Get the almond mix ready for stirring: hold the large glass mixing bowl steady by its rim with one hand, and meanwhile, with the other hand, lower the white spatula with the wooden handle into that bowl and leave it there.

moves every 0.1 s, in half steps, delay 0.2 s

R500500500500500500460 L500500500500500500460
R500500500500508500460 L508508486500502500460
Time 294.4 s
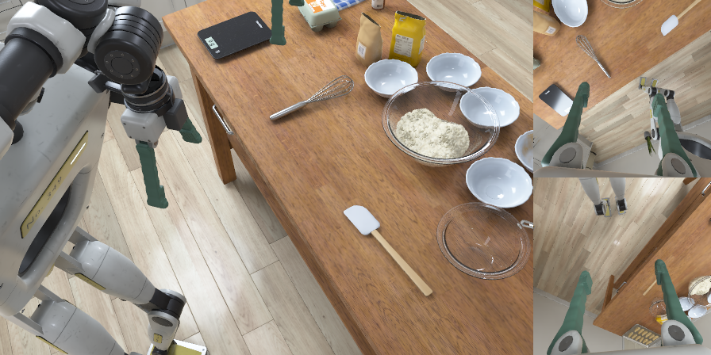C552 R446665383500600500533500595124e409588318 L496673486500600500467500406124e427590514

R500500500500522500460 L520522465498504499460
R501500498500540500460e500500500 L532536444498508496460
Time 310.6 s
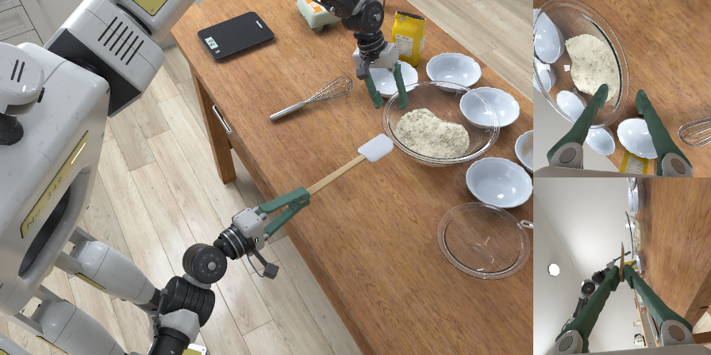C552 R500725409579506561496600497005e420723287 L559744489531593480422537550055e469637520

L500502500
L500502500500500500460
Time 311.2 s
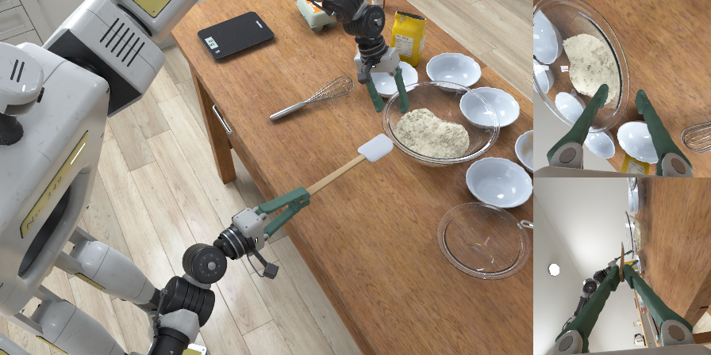C552 R500725409579505561496600497005e420723287 L560746488532593480422538550051e470638519

hold
hold
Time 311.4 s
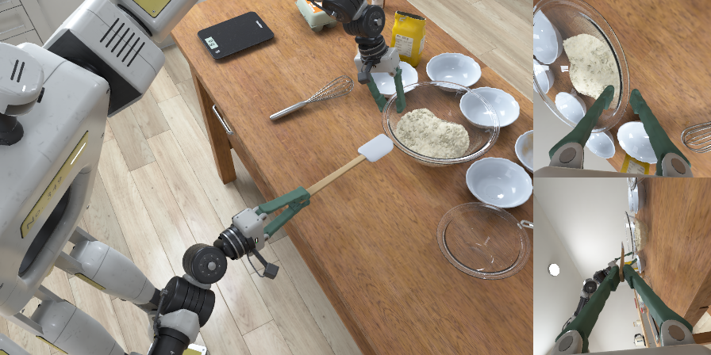C552 R500725409579505561496600497005e420723287 L560746488532593480422538550032e470638519

hold
hold
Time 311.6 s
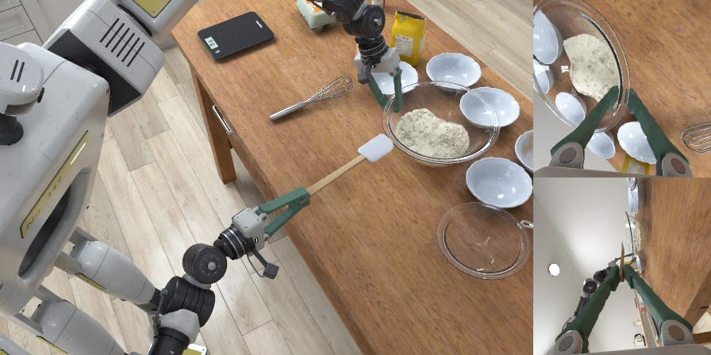C552 R500725409579505561496600497005e420723287 L560746488532593479422538550014e470638519

hold
R526496515
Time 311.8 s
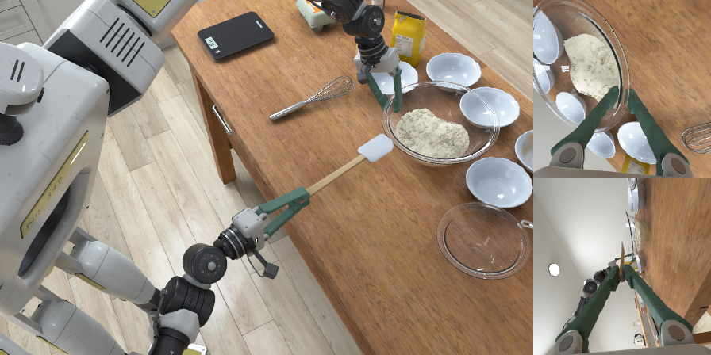C552 R500725409579505561496600497005e420723287 L560746488532592479423539550014e469638520

R555494533
R576494545495498504500
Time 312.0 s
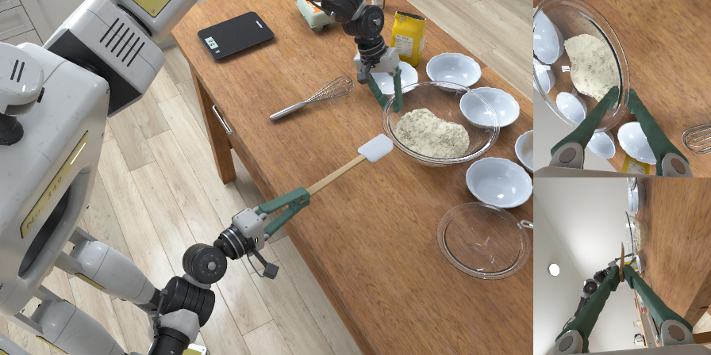C552 R500725409579505561496600497005e420723287 L560746488533592479423539550013e469638520

R586496551491496508500e555452554 L499500502
R594498553488494514500
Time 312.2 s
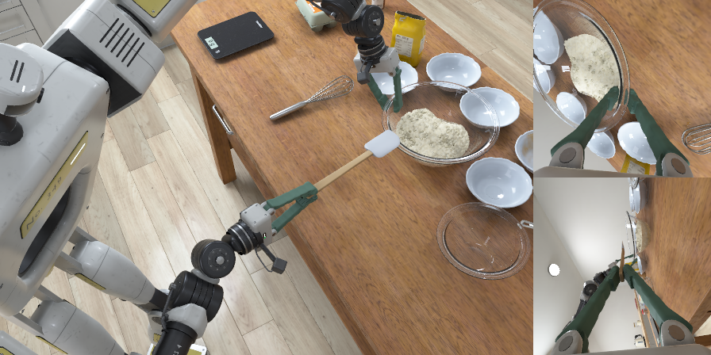C552 R506724413579505561496600497005e423722291 L560746488533592479423539550013e469638520

R593502555486494517500
R591506554486496517500
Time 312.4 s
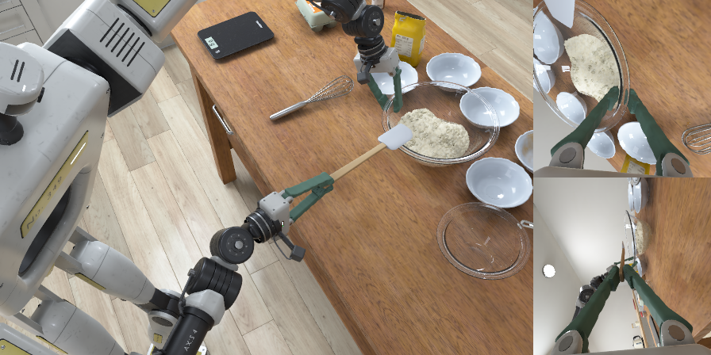C552 R515724419578509562493600494006e429717297 L560746488533592479423539550013e469638520

R588510552486496517500
R577518546489496515500
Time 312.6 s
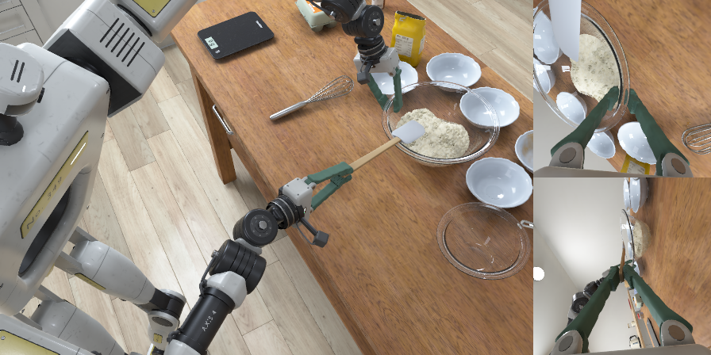C552 R526724425576517563488599488006e435711305 L560746488533592479423539550013e469638520

R567524540491498511500
R551526531493498508500
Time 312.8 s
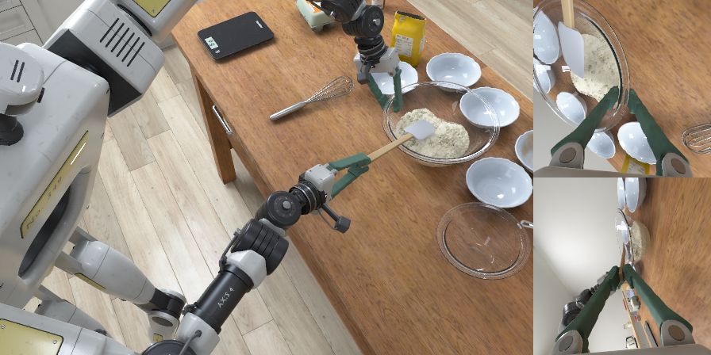C552 R536725431573525563482597483006e439705315 L560746488533592479423539550013e469638520

R536524522494500506500
R522522515
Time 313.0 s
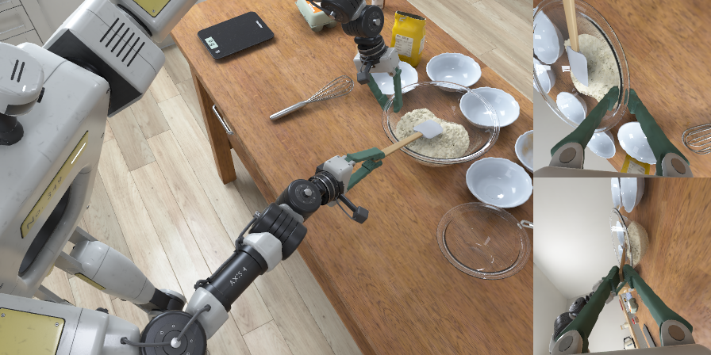C552 R544728435571530564478595480006e441701325 L560746488533592479423539550013e469638520

R513516510 L497500501
hold
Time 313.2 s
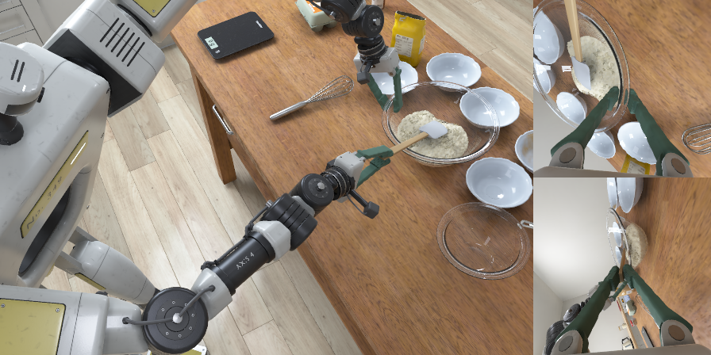C552 R548731438570533563475594478006e442698333 L560746488533592479423539550013e469638520

hold
R500502500
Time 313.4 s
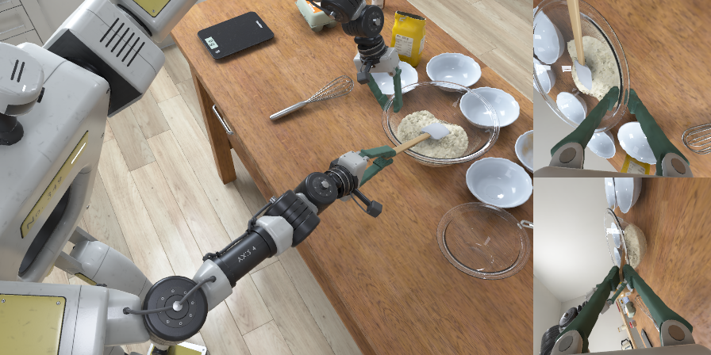C552 R549733439570533563475594478006e441698336 L560746488533592479423539550013e469638520

hold
hold
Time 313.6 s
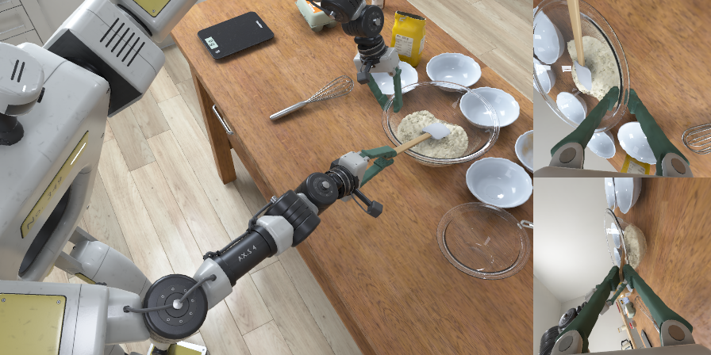C552 R549733439570533563475594478006e441698336 L560746488533592479423539550013e469638520

hold
hold
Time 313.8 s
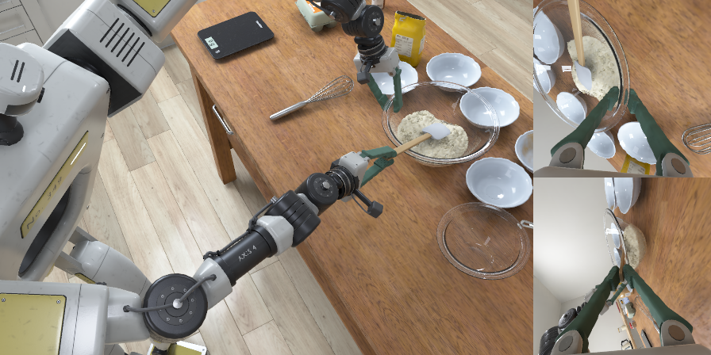C552 R550733439570533563475594478006e441698337 L560746488533592479423539550013e469638520

R500500500500498500540
R500500500500500500540
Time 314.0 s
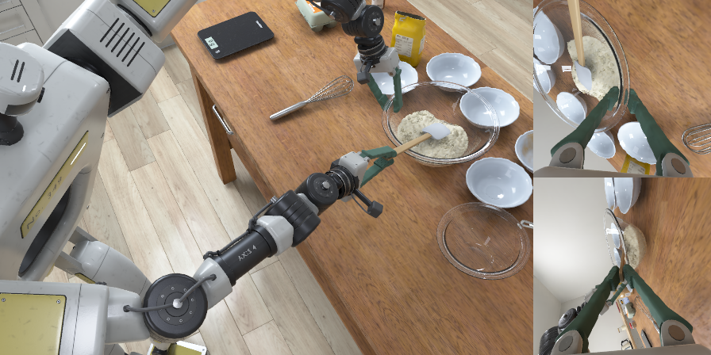C552 R550733439570533563475594478006e441698337 L560746488533592479423539550013e469638520

R500498500500500500540
R497498501500500500540
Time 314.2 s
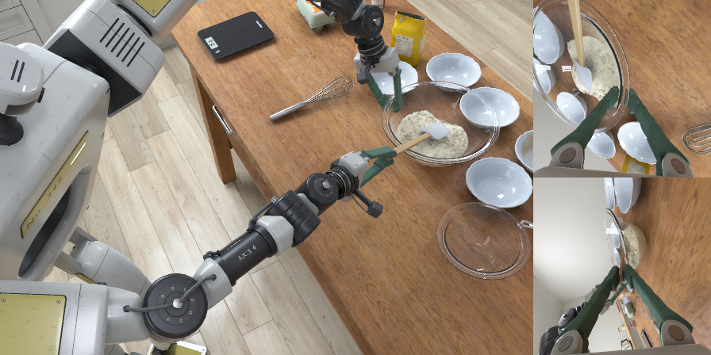C552 R550733439570533563476594478006e441698337 L560746488533592479423539550013e469638520

R498500499500500500537
hold
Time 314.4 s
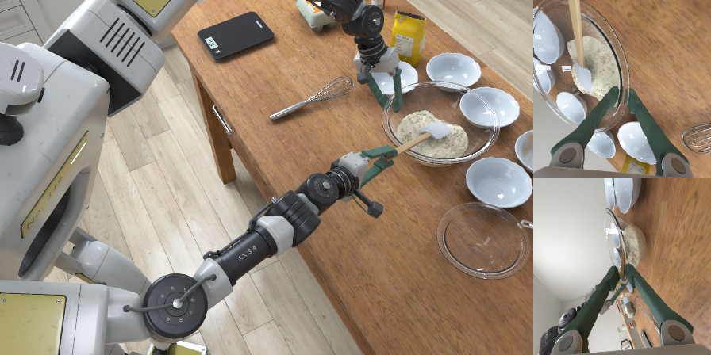C552 R550733439570533563475594478012e441698337 L560746488533592479423539550013e469638520

hold
hold
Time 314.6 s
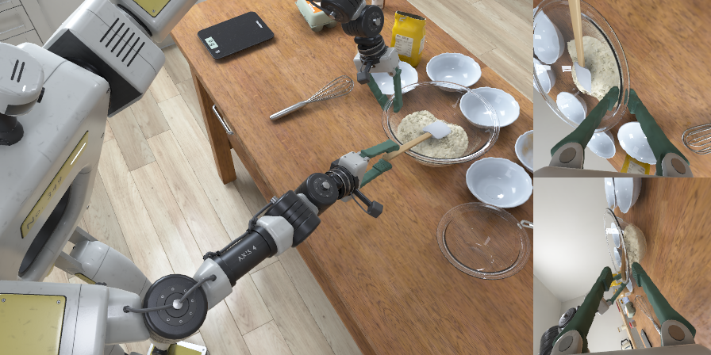C552 R549733439570533563476594478046e441698336 L560746488533592479423539550013e469638520

R498498499
R486492488
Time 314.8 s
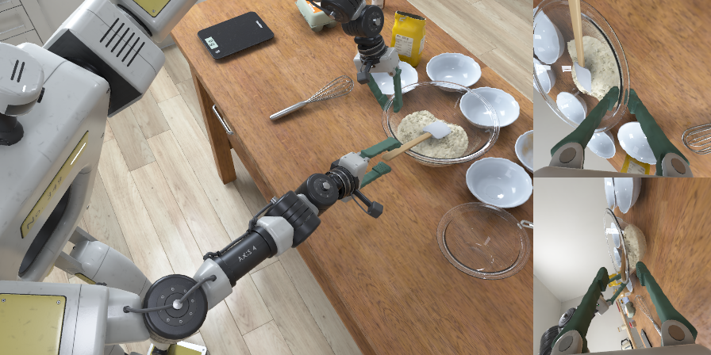C552 R549733439570533563476594478055e441698336 L560746488533592479423539550013e469638520

R471484474
R456474459e503506417
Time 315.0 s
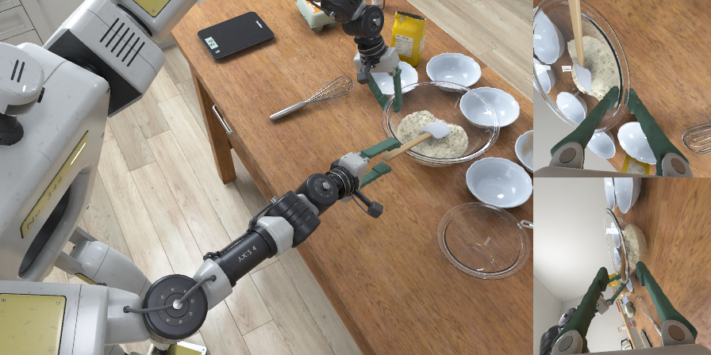C552 R549733439570533563476594478055e441698336 L560746488533592479423539550013e469638520

R449464453
R444456452
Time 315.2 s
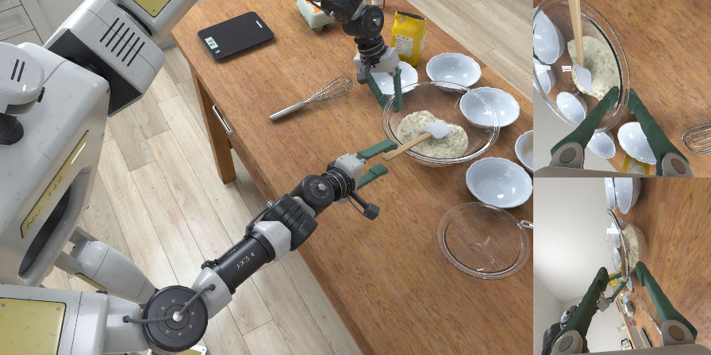C552 R546731437570533563475594478055e441700330 L560746488533592479423539550013e469638520

R444450452
R454450460
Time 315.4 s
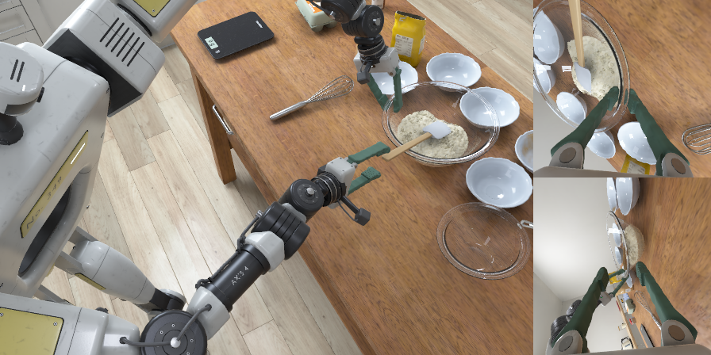C552 R541727431570533563476594478055e441700319 L560746488533592479423539550013e469638520

R465458469 L497500501502500504540
R480472482 L497500501502500504540
